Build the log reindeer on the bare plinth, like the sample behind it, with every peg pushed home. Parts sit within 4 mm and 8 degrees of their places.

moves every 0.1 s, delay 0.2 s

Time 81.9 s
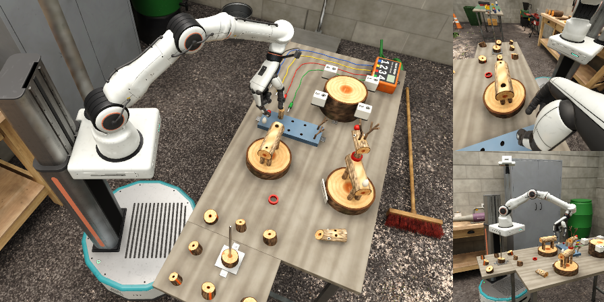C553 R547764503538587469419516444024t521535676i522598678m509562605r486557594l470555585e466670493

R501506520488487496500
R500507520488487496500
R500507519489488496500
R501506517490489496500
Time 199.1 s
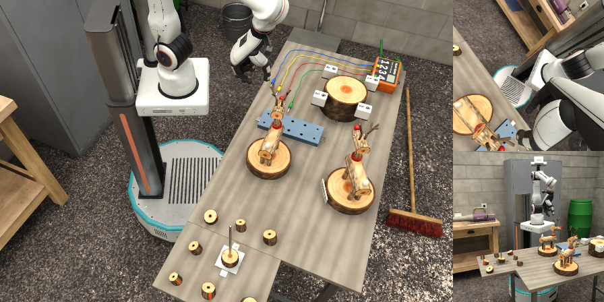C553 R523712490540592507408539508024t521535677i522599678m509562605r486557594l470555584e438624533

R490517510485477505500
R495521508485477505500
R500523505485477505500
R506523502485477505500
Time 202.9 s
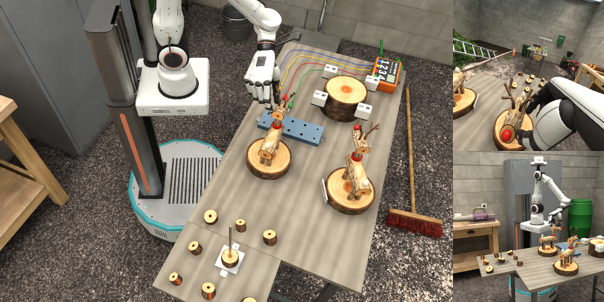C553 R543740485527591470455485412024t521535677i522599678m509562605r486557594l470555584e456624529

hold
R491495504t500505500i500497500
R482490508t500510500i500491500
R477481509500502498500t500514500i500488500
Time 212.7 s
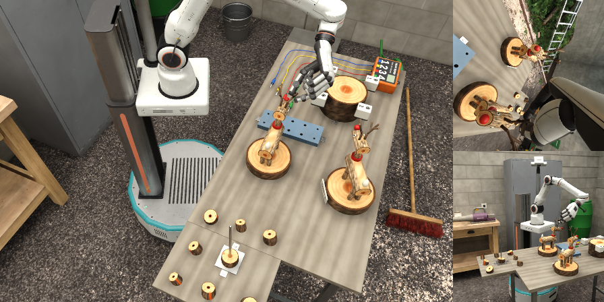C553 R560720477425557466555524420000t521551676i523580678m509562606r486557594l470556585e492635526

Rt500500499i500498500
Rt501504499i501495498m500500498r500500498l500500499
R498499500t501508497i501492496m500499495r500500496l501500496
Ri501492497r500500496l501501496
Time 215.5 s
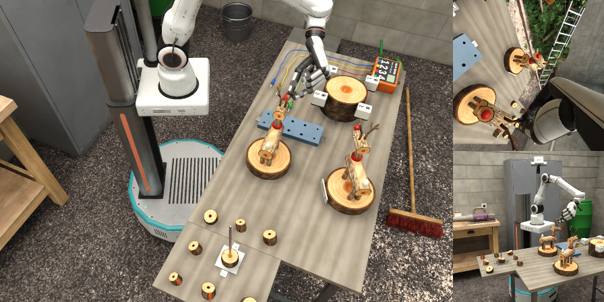C553 R559720478434558453569524432000t522554676i524576678m509564589r486561579l469559572e482630528

Rt500504499i500496499
R499499500t501500500i500499500
Rt500499500i500501500
Rt500498500i500501500
Rt500498500i500502500
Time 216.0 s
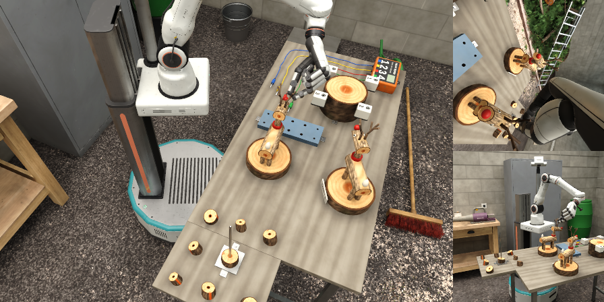C553 R559720478434558453569524432000t522553676i524577679m509564589r486561579l469559572e482630528

Rt500497500i500503500
Rt500492500i499510499m500497504r500498505l501498505
Rt500487500i498514499m500499505
Rt500483500i498517500m500499510r500498509l501497508
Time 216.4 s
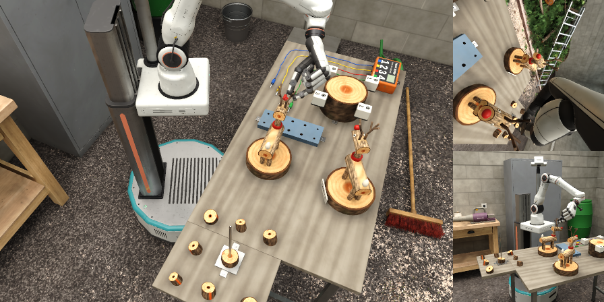C553 R559720478434558453569524432001t522550676i524580678m509564589r486561579l469559572e482630528

Rt500482500i499518500m500501507r500498507l500499505
Rt500487500i499514500m500500504r500500505l500500504
Rt500494500m500500503r500500503l501500502
Rm500499506r500500503l501499503
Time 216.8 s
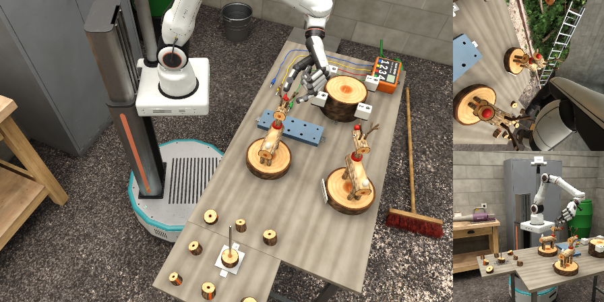C553 R559720478434558453569524432032t521529677i522601678m509563599r486558590l469556581e482630528

Ri500501500l501500502
Rr500499502l500500502
hold
hold
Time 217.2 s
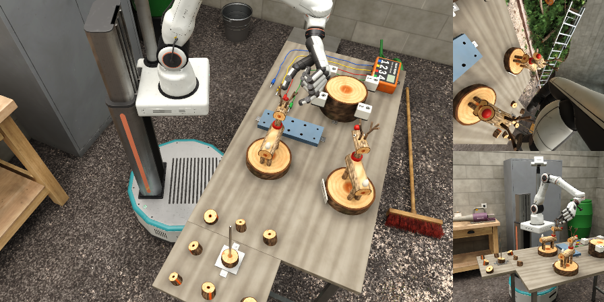C553 R559720478434558453569524432037t521526677i521607678m509562605r486557594l470556584e482630528

R499499500
R503496503
R509490507
R513485511
R512482513
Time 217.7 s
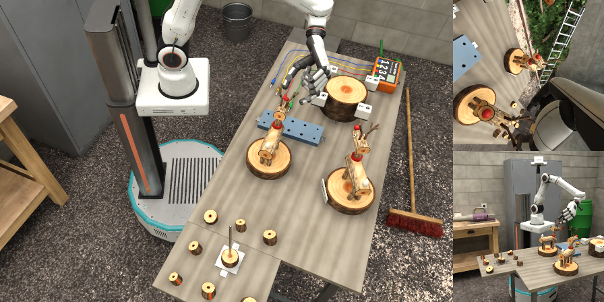C553 R561718480434558453569524432037t522526677i521607678m509562605r486557594l469556585e483630528

R506476514
R499466516
R494461519
R491462518
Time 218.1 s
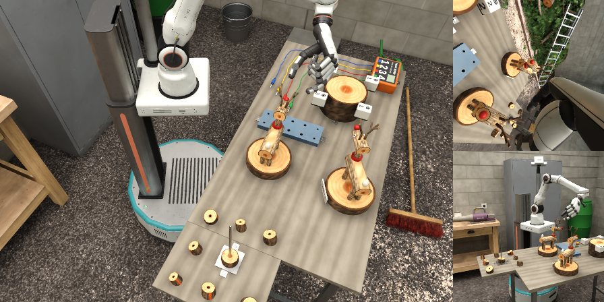C553 R564707486434559453570523432037t522526677i521607678m509562605r486557594l469556585e483630530

R492469514
R494478510
R496487505
R498494502
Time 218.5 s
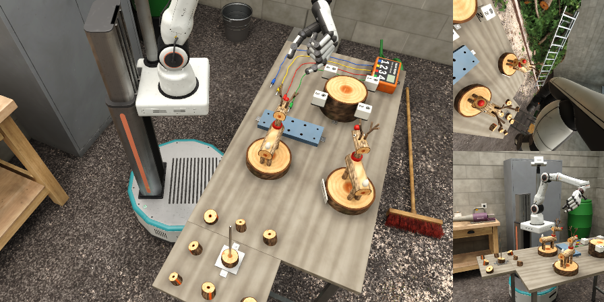C553 R562694493435559453570523432037t521526677i521607678m509562605r486557594l469556585e478628531

hold
hold
hold
hold
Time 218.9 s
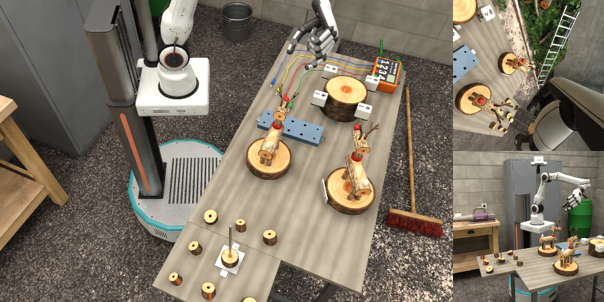C553 R561693493434559453569524432037t521526677i521607678m509562605r486557594l469556585e478628531

R503502495506497499500t500503500i500498500
R509504490512493499500t500509500i500492500
R514506484518490498500t500512500i500489500
R517508482522488497500t500511500i500489500
R518509480524486497500t500510500i500489500
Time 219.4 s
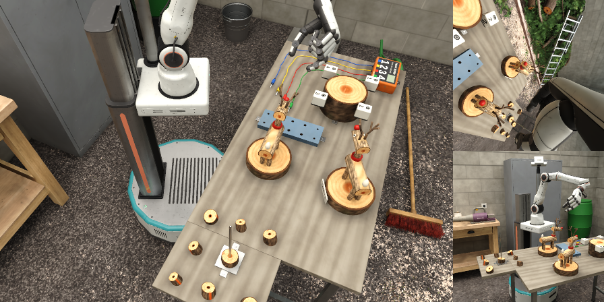C553 R565695491437564456574531440029t522532677i521602678m509562605r486557594l469556585e477628529

R517510480524486496500t500510500i501489500
R515512480524487495500t500510500i501488500
R513514480524487495500t500510500i501490500
R510516480524486496500t500505498i500494498m500500499r500500499l501500499
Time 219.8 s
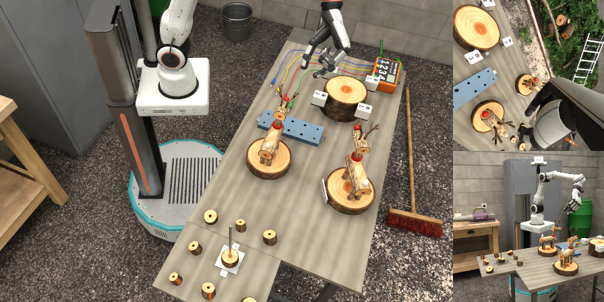C553 R573700483446579469584545469008t522546677i522587678m509562605r486557594l469556585e477628523

R507518479524486496500t499500500i500499500m499500500r499500500l501500500
R504521479524487496500t500499500i500500501r499500500
R502523479524487496500t501509498i502491498m500500498r500501498l500500498
R500523481524487496500t500501500i500499500m500500501r501500500l500499500
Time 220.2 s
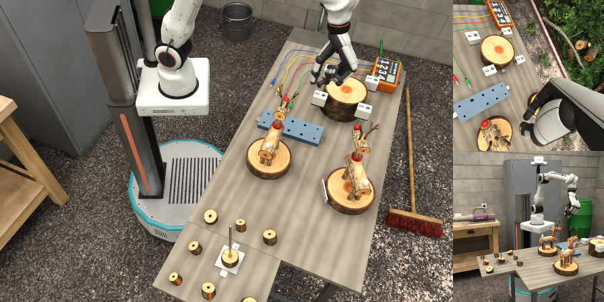C553 R578708476454588488588547504000t521551676i523580678m509562605r486557594l470556584e483632513

R496523483524487496500t500501500i500498499m500500501
R491522486524487497500t500507498i501492497m500500497r500500498l501500498
R487521489524488497500t500499500i500501500m501500500r499500500l500501500
R482520493524488498500t500504499i500497499m500500498r500501499l500501499
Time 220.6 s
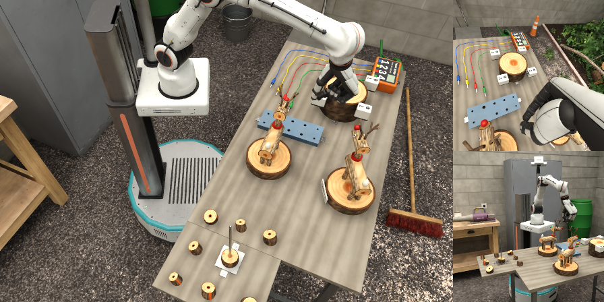C553 R577719470458590511586535537000t522554676i523576677m509562605r486557593l470555584e492640499

R478519495524487498500t500499501i500502501m500500495r500500496l501501496
R478516498522487498500t500504499i500496499m500500495r500500496l501501496
R478516499520489499500m500500496r500500496l501501496
R484517501515492500500t499498501i499504501m500500503r500500503l500499502
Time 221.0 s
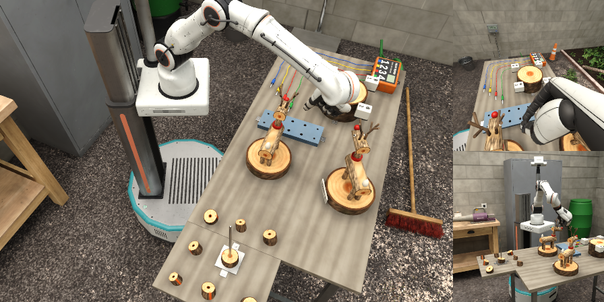C553 R570727468458584533577514562000t522556676i524576677m509562600r486557590l470556580e497651486

R490519501510495501500t500497501m500500503r500500503l499500504
R494518502505497501500t500498501m500500503
R496516501m500500503r500500503l500500503
R498509501m500500503
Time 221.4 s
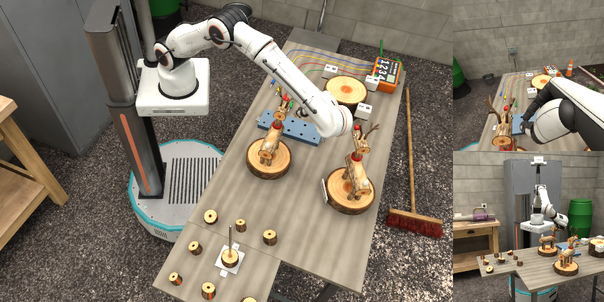C553 R564735468455577544570500572000t521554676i523578678m509562602r486557591l469556582e500658480

Rm500500503l501499501
hold
hold
hold
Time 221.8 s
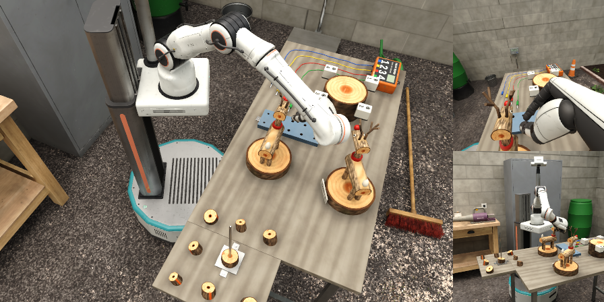C553 R564738468454577544569500572000t521554677i523579678m509562605r486557593l470556584e501659479

hold
R499499502
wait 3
R497499502
R496500503
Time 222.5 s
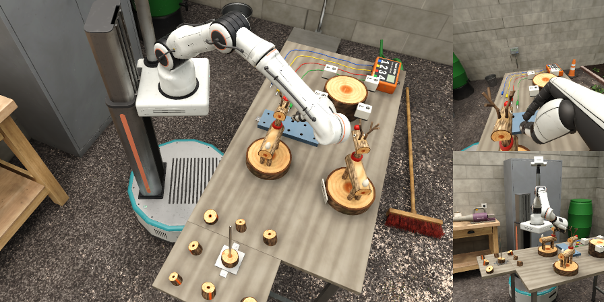C553 R564738468454577544569500572000t521554677i523579678m509562606r486557593l470556584e501659479

R495501503
R495502503
R494502504
R494501504
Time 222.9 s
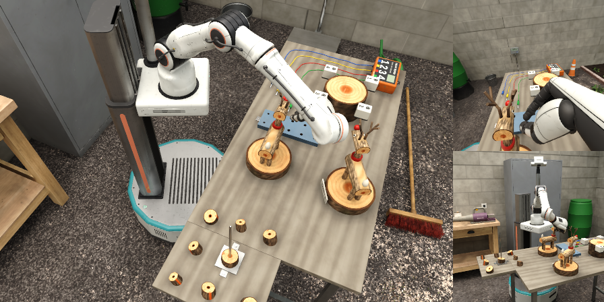C553 R562739469454577544569500572000t521554677i523579678m509562606r486557593l470556584e500658480

R495501504
R495501503
R495500503
R495500502
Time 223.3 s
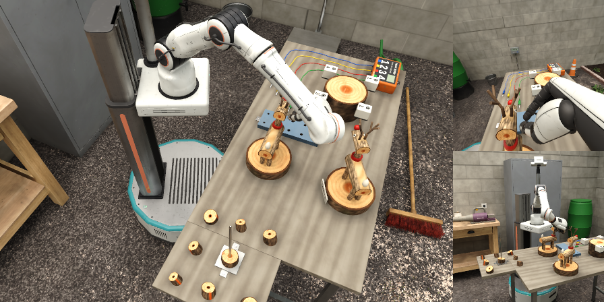C553 R561740471454577544570500572000t521554677i523579678m509562606r486557593l470556584e499657481

R496499502
R496499502
R496499502
R496499502
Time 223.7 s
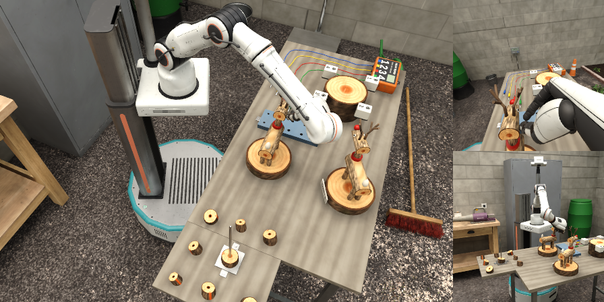C553 R559740471454577544570500572000t521554677i523579678m509562606r486557593l470556584e498655481

hold
hold
hold
R508497496t500494500i499506500
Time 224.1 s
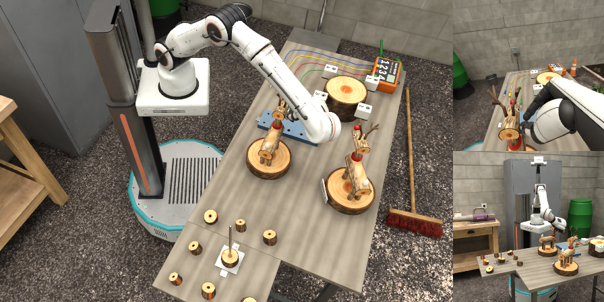C553 R558740472454577544569500572000t521554677i523579678m509562606r486557593l470556584e498655482

R516493492t500489500i499511500
R518488491t500485500i499516500
R514481494t500483500i499517500
R509472496t500483500i499517500
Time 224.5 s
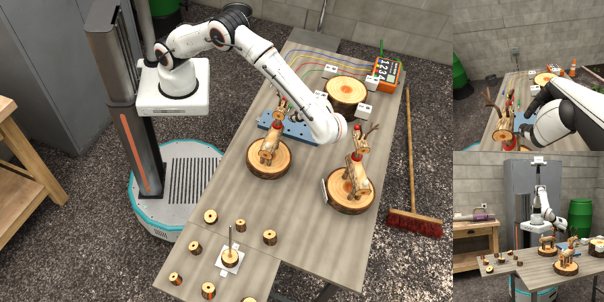C553 R564737469454577544570500572011t521543677i522590678m509562606r486557593l470556584e501659480

R505466498t500488500
R503470499i500506500
R502480500
R500490501
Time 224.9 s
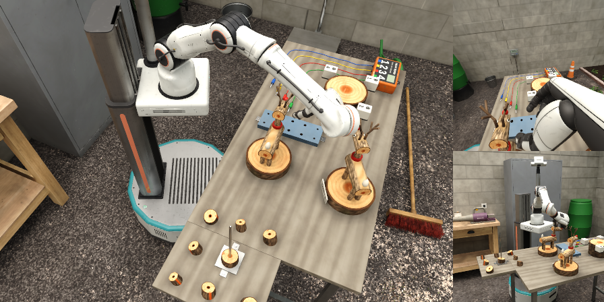C553 R567725467454577544570500572036t521527677i521606678m509562606r486557593l470556584e501659480

R499496501
hold
hold
R502486506
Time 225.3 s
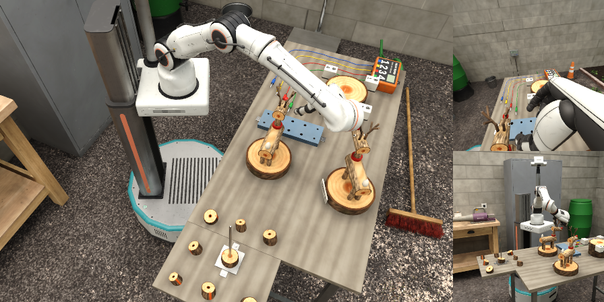C553 R568723467454577544570500572037t521526677i522607678m509562606r486557593l470556584e501659480

R506471512
R510458519
R512453521
R511455520
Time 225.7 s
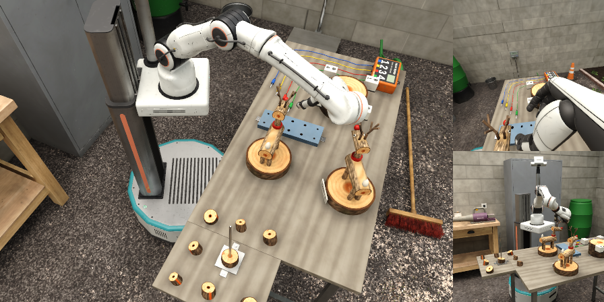C553 R571712471454577544570500572037t521526677i522607678m509562606r486557593l470556584e501657483

R509460517
R507469514
R504480509
R501490505
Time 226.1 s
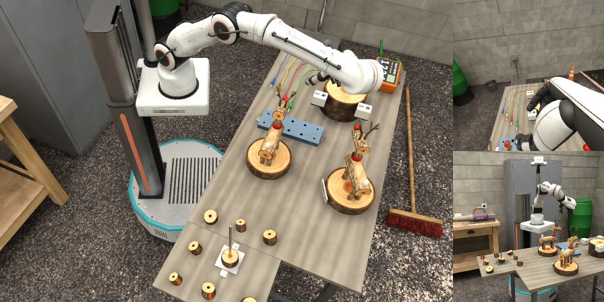C553 R575695478454578544569500572037t521526677i522607678m509562606r486557593l470556584e503656486

R499497502
hold
hold
hold
hold
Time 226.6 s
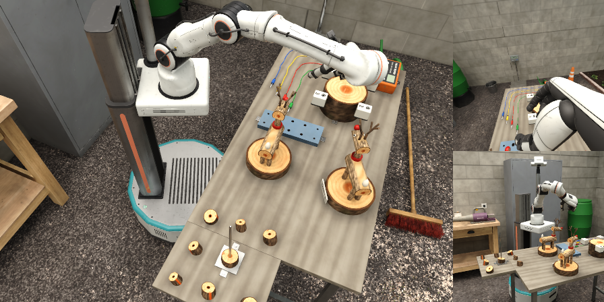C553 R576693479454577544570500572037t521526677i522607678m509562606r486557593l470556584e503656486

R499499501
hold
hold
hold
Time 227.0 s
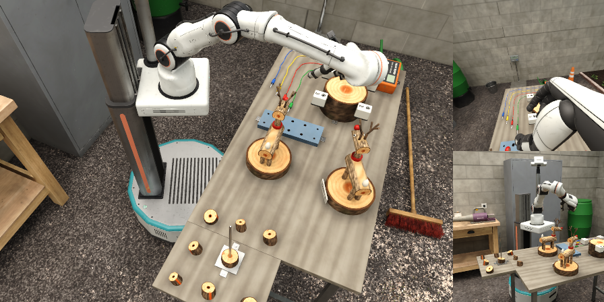C553 R576693479454577544570500572037t521526677i522607678m509562606r486557593l470556584e503656486

hold
hold
hold
hold
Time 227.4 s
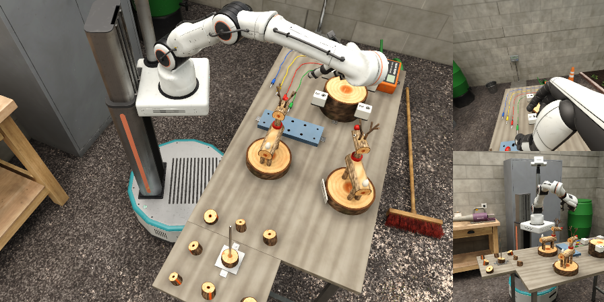C553 R576693479454577544570500572037t521526677i522607678m509562606r486557593l470556584e503656486

done
